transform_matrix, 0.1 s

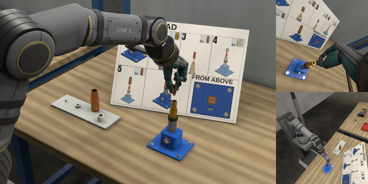R 555 -123 196, 0 -1 -100, 97 -25 0, 0, tips 13 31 105, 13 49 105, 5 37 55. Base. Camera -166 -500 660, 71 49 -51, 57 -82 2
matrix: 0.252 0.968 0.002 0.555 0.968 -0.252 -0.008 -0.123 -0.007 0.004 -1.000 0.196; gripper: 0.000; thumb: 0.013 0.031 0.105; index: 0.013 0.049 0.105; middle: 0.005 0.037 0.055
base: 0.000 0.000 0.000

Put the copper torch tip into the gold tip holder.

matrix: 0.253 0.968 0.004 0.555 0.968 -0.252 -0.010 -0.124 -0.009 0.006 -1.000 0.187; thumb: 0.014 0.038 0.102; index: 0.015 0.042 0.103
